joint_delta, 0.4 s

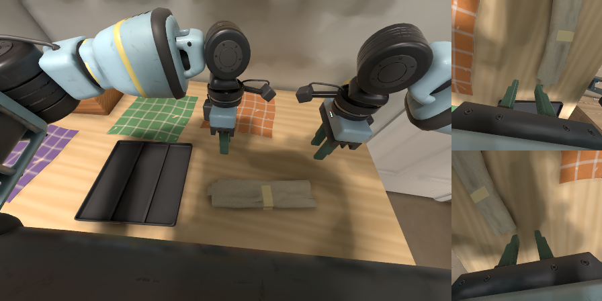R joints 123 47 -83 116 95 -97 -17, 457 -201 112, 0 0 -100, 100 -6 0, 33. L joints 124 18 -87 97 102 -95 -12, 455 29 106, -15 -1 -99, -99 4 15, 34. Torso joints 341. Base. Head 5 55. Camera 208 6 431, 57 5 -82, 9 -100 0

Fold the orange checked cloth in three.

R498499499494499501495500 L498498499493499500495500 B536498485
